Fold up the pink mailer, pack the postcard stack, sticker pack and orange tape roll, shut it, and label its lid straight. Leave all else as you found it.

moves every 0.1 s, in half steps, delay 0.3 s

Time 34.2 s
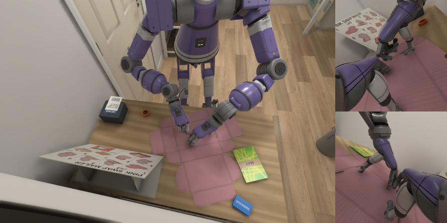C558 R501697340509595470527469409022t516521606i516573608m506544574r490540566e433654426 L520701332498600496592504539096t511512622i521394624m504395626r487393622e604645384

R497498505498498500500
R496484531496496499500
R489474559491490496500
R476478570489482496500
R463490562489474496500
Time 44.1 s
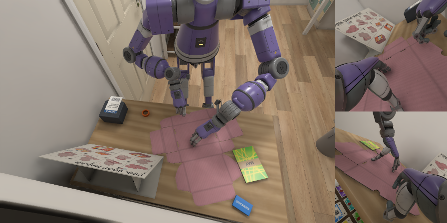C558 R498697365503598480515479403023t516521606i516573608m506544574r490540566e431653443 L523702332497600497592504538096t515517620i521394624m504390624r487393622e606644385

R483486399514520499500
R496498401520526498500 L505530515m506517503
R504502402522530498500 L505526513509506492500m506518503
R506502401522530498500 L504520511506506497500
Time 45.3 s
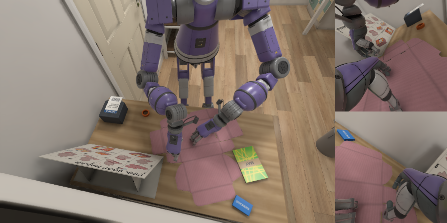C558 R492692308506599514469515406023t516521606i516573608m506544574r490540566e462652389 L523701332491600496593510536096t514517620i522395624m509408627r487393622e608645386

R501540494 Lt501499500m498493498
R500534500e499502504 Lm499497499
R494522513
R488510525
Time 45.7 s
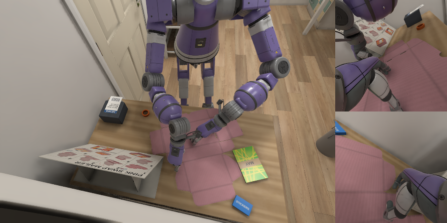C558 R493702303506599516467517407023t516521606i516573608m506544574r490540566e466651387 L523701332491600496593510536096t514517620i521394624m505396626r487393622e608645386

R482508534i500500501
R480504532
R479504530
R479504530
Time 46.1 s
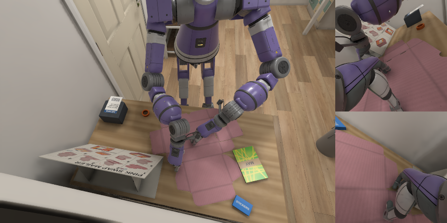C558 R492705306505599515467515407023t516521606i517573607m506544574r490540566e463653390 L523701332491600496593510535096t514517620i521394624m504394625r487393622e608645386

R480504532
R481504530
R488504521
R496500509
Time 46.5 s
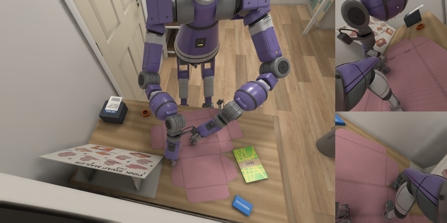C558 R487705312505599514467515407023t516521606i517573608m506544574r490540566e458655396 L523701333491600497593510535096t515518619i521394624m504394625r487393622e608645386

R500480502
R502458502 L500500500500500500500
R508450521496496501500 L500496502504500489500
R511456547492490501500 L502492502508500478500
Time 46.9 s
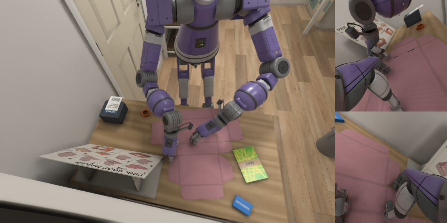C558 R485705315505599514467515407023t516521606i517573608m506544574r490540566e456656398 L523701333491600496593510535096t515518619i521394624m504394625r487393622e608645386

R514476573488486502500 L502502502507500482500t500498502
R515488589484482503500e451512576 L502518502t500496503
R517496599484482503500e448508583 L500530502
R517496601484482503500 L502538502
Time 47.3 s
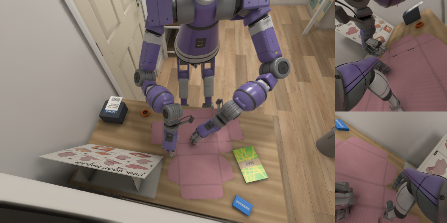C558 R487695321504599511471511405023t516521606i517573608m506544574r490540566e450657404 L523700333500600500593500536096t515516620i521394624m504394625r487393622e605643383

R517498601484480503500 L503536504
R516498597484480503500 Lm499497502
R518500596486480503500
R522500596486480503500e463480576 Lt500498501m499496503
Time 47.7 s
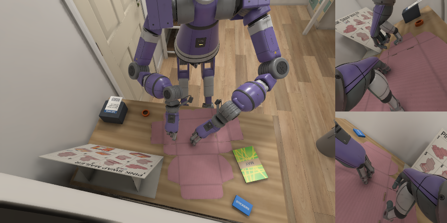C558 R490693342501600498483498401023t516521606i517573608m506544574r490540566e440658422 L523701332498600498593502536096t515514623i521394624m505396623r487393622e605644384

R533510589486476501500e470480569 Lt500497501m498496503
R543522579486472499500e481484563 Lm498495503
R544538559490474500500e495492548 Lt500497501m498494502
R534544538492480500500e502498532
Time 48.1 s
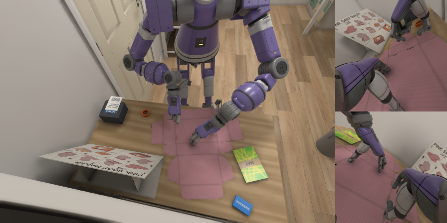C558 R494693362500599487498487401023t516521606i517573608m506544574r490540566e433654438 L523701333498600498593503536096t515514622i521394624m505396624r487393622e605644384

R517532517 Lm498493502
R505514503500496498500 Lt501497501
Lm498492501
Lt501497501
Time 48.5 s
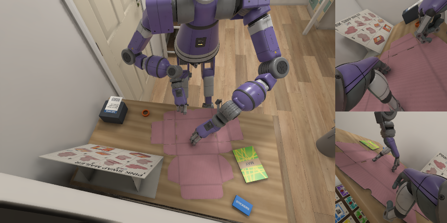C558 R503700373503598479515479403023t516521606i517573608m506544574r490540566e432654446 L523701333497600498593504535096t515513623i521394624m504396625r487393622e606644384

Lm498491500
hold
R497500494 Lt501497501m498490500
R497500493
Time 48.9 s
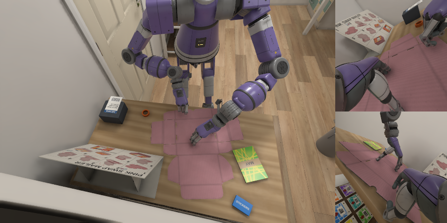C558 R503701374504598479515479403023t516521606i517573608m506544574r490540566e432654446 L523701333497600498593504535096t515513623i521394624m504396626r487393622e606644384

Lt501496501
Lm498489499
L502536502
Lm498489499
R497512496502500502500
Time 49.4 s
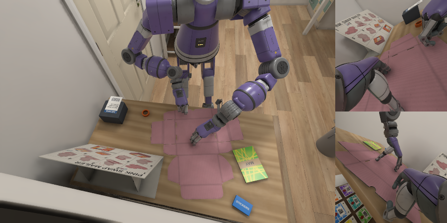C558 R503701373504598479515479403023t516521606i517573608m506544574r490540566e432654446 L523701333497600498593504535096t515512623i521394624m504395626r487393622e606644384

R497530494504498501500 L500536502508500486500m497489499
R496534491504496499500 L500536502509500484500m497488499
R497520484 L500536502509500484500
R497508482t500500501
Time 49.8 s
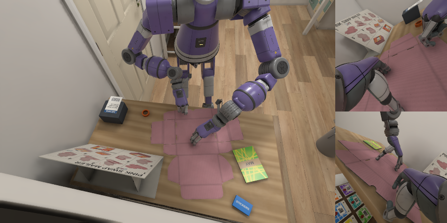C558 R502703373503598481516480403023t516521606i517573608m506544574r490540566e432654446 L523701333498600498594503535096t515512623i521394624m505395625r487393622e606644384

R496508478 Lm497488500
R496508478
R496506476 Lt500499500
R498508478t500501501
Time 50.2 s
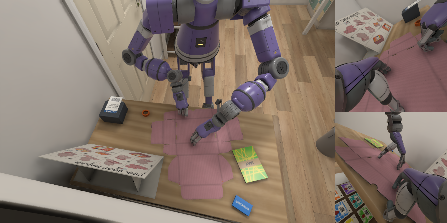C558 R503705371504598482517482403023t516521606i517573608m506544574r490540566e433654444 L523701333499600498594502535096t515510623i521394624m504392624r487393622e605644384

Lt501499500m500500502
R497506486 L503534504508500488500m501502502
R497500486t500503501 Lt503499500m502504502
R497494484 Lm502506503
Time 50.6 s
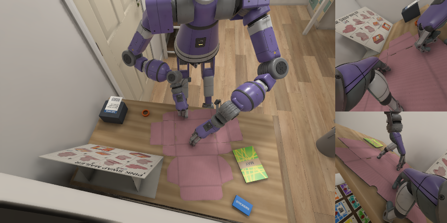C558 R502705369504598482517482403024t516519606i517573608m506544574r490540566e433655442 L523701332500600498593500536096t514509623i521394624m501384624r487393622e604644383

R497486482t500504500 Lt503498500m502508503
R497478482t500506499 Lt503497501m502510503
R499472484498500500500t501507498 Lm502512504
R499470482t501509497 Li500501500m503513504
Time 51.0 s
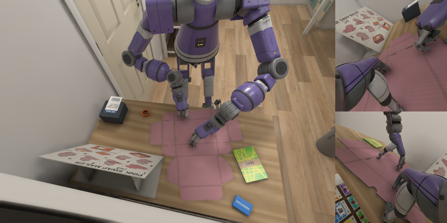C558 R502703368504598482517482403026t516517609i517573608m506544574r490540566e433655442 L523701332500600498593500536096t515510623i521394624m502384624r487393622e604644383

R500470480t500510496 Lm503515504
R499472476 L508534509m503516504
R499474474t500511495 Lm503517504
R500490492t501512495e497496493 Lt502496501m504519504
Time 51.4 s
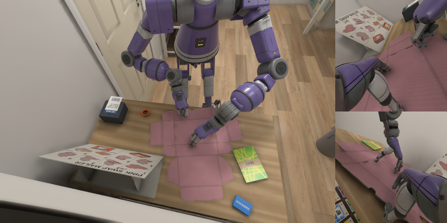C558 R502699367503598482517482403027t517516609i517573608m506544574r490540566e432654441 L523701332501600498593500536096t515511623i521395624m502385624r487393622e604644383

R502520530e495494525 Lm504520504
R501544549e498494543 Lm504522504
R501556536 Lm503523504
R501544514t499497502 Lt500498500m503524504
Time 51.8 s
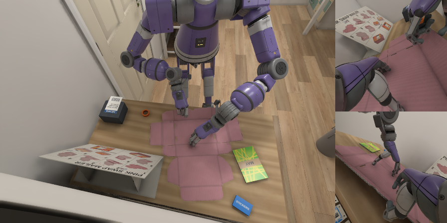C558 R502697368504598481517481403019t517524605i517573608m506544574r490540566e431653440 L522701331500600498593500536096t516511623i521395624m503386624r487393622e604644383

R501524504t499494503 Lm503525504
R499506486t499494503 Lt500497501i500501500m503526504
R499500462t500494502 Li499502500m503528504
R498486447498500500500t500496501 Li499504501m503529504
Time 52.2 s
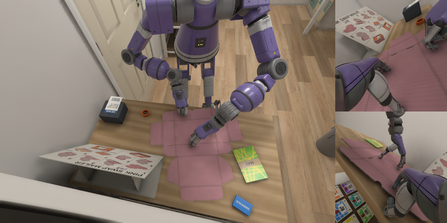C558 R502705373504598481517481403018t517526605i517572608m506544574r490540566e432654445 L522701331500600498593501536096t517510623i521395624m503387624r487393622e604644383

R499464453494500499500 Lt500497501i499506502m504530504
R500448459489500498500 Li500506502m504530503
R499448453489500498500t499501500e496498466 Lt499497500i500506502m504531503
R499462439492500500500t499502499e500500457 Lm503529502
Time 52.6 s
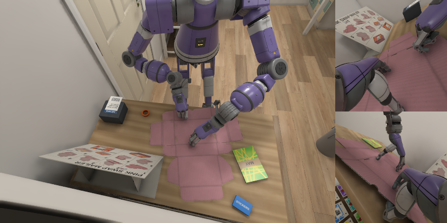C558 R502702365504598480517479404024t517519607i517573608m506544574r490540566e433655440 L522701331500600498593501536096t516511623i520398625m503389624r487393622e604644383

R497480431492500500500e506504458
R498496427492500500500t498504498e511506463 Li501502500
R499516431491500498500e516510468 Lm501526502
R498518443t498505498
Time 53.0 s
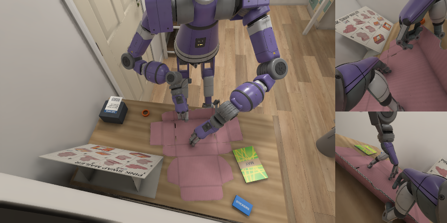C558 R502694354505596473517473405026t518518608i517573608m506544574r490540566e433655433 L522701331500600498593501536096t515510623i520401626m505394625r487393622e603644383

R498514470t498505498 Lt500502500m501525502
Lt500503500
R498506490t499505499 Lt500503500i500501500m502524502
Rt499505499 Li500502501m502524503
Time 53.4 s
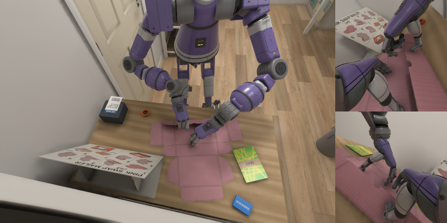C558 R502696345506595470516470406024t517519606i517573608m506544574r490540566e435656429 L522701332499600498593502536095t515508623i521402626m505395625r487393622e604644383

hold
R499496506496498501500t498505500 Li500502501m502523503
R499482537492494500500
R491478561489486498500t499504500
R479486571487478496500 Li499501500m501522503
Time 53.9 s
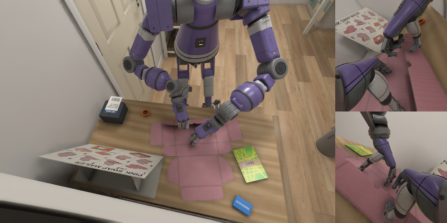C558 R502696345506595470516469406023t517521605i517573608m506544574r490540566e435656430 L522701332499600498593502536096t515512623i521403627m504395625r487393622e604644383

R462496560489472498500t500500501 Li499500500
R444504539496472499500t501498501 Li499499499m501521503
R429508522500474498500t501496501
R423508512502478500500e441408501
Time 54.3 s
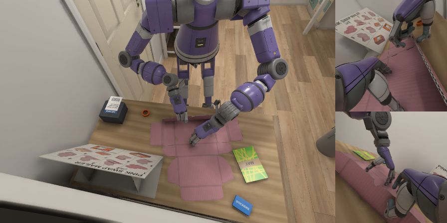C558 R500692355510593464524462411018t515525605i517573608m506544574r490540566e428650438 L522701331499600498593502536096t515512623i521403627m505395625r487393622e604644383

R440506507502484502500 Li501496500
R468504502 Li501495499m501520502
R492504500502498500500 Li501493498
hold
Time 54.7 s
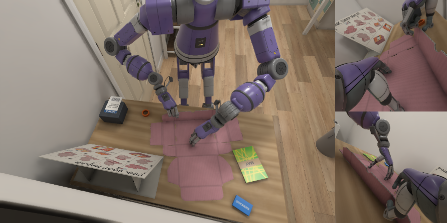C558 R485693362518592465542461418022t516522607i517573608m506544574r490540566e412629442 L522701332499600498593502536096t515512623i520402626m505395626r487393622e604644383

Lm500519503
hold
hold
hold
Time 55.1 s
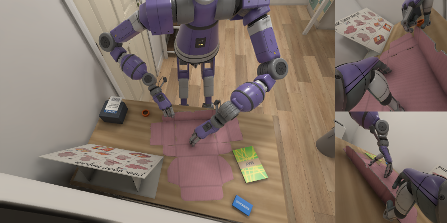C558 R483694362518592466543461418022t516521607i517573608m506544574r490540566e411628442 L522701332499600498593502536096t515512623i521398626m504395625r487393622e604644383

Lm501518503
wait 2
Lt500501499
hold
Lm501517503
Lt500500501
Lt500499501
Lt500499501
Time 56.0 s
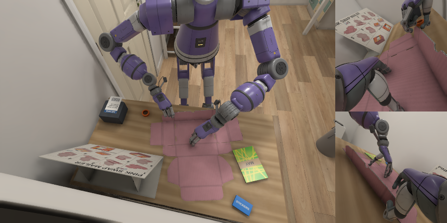C558 R483694362518592466543461418022t516521607i517573608m506544574r490540566e411628442 L522701332499600498593502536096t515512622i521398625m504395625r487393622e604644383

hold
Lm501516503
hold
R498502490500496500500
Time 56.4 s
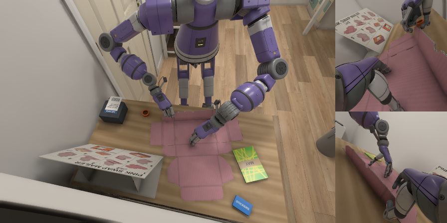C558 R483694362518592466543461418022t516521607i517573608m506544574r490540566e411628442 L522701332499600498593502536096t515512623i521398625m504395625r487393622e604644383

R489504472502486502500
R484502458505478503500 Lm501516503
R492498459505474503500
R502494469505472503500
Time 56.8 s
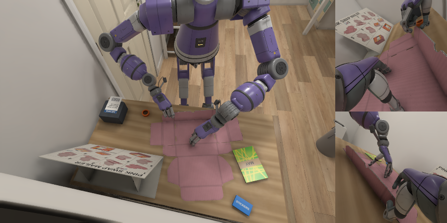C558 R483694361519592466545461419022t516521607i517573608m506544574r490540566e411628442 L522701332499600498593502536096t515512623i521398625m504394625r487393622e604644383

R509494474505474503500 Lt500501500m501515503
R512494477504476501500
R515494481504478501500
R515494481502478502500t500501499
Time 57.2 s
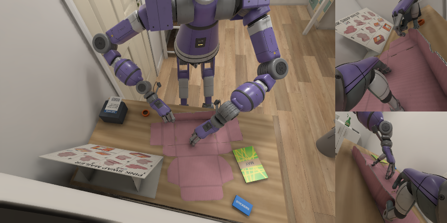C558 R482693354522594473560465428023t517521607i517573608m506544574r490540566e409622429 L522701332499600498593502536096t515512623i521398625m504394625r487393622e604644383

R519494480502478502500
R523496483503476504500
R526496485503474504500
R530498486503472506500 Lm501515503
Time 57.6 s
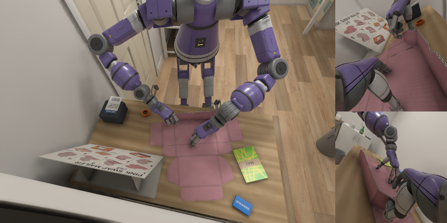C558 R486692350526594479573467440023t517521607i517573608m506544574r490540566e409613414 L522701332499600498593502536096t515513623i521398625m504394625r487393622e604644383

R539500489505466505500 Lt500499500
R544502498505462507500 Lm501514503
R546502506503460507500
R546504516503460507500
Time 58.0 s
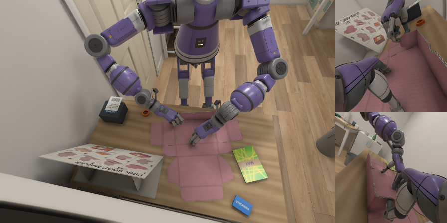C558 R492691348526596486585470456022t517521606i517573608m506544574r490540566e415604398 L522701332499600498593502536096t515513623i521398625m504394625r487393622e604644383

R543508522503460506500 Lm500514504
R541512533501460506500
R536516542501462508500
R525514534501472506500
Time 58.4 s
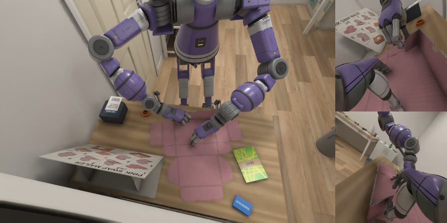C558 R500692351524597494594475478022t516521606i517573608m506544574r490540566e423598386 L522701332499600498593502536096t515512623i521398625m504394625r487393622e604644383

hold
R502504502502496500500 Lt500500499m500515503
Lt500502499
R486490482
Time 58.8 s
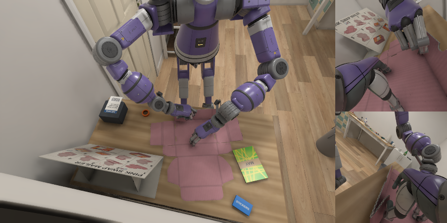C558 R506694359521598500598479501022t516521606i517573608m506544574r490540566e432595377 L522701332499600498593502536096t515512623i521398625m504393625r487393622e604644384

R466470460t500499501e484478513 Lt500500501
R449456446500506500500e470476526
R443454446500512500500e462480536
R448466441500520500500e467494533
